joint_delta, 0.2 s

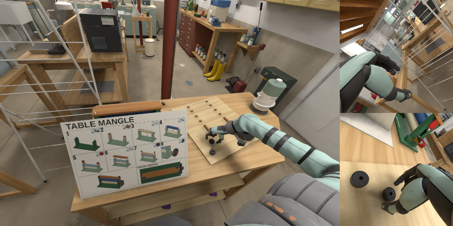R joints -20 64 14 103 107 -60 -28, 343 -478 35, 0 0 -100, 83 55 0, 27, tips 13 12 104, 13 67 105, 5 37 63. L joints 115 115 -101 124 -126 46 -143, 496 397 362, 39 0 -92, -92 0 -39, 46, tips 12 -10 105, 17 -69 106, 3 -69 105. Torso joints 231. Base. Head -31 37. Camera 139 -46 599, 59 -42 -69, -52 -85 7

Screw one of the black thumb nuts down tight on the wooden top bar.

R504494494494496502493500t500500500i500500500m500500500 L500500500500500500500501t500500500i500499500 B500500500 E500500
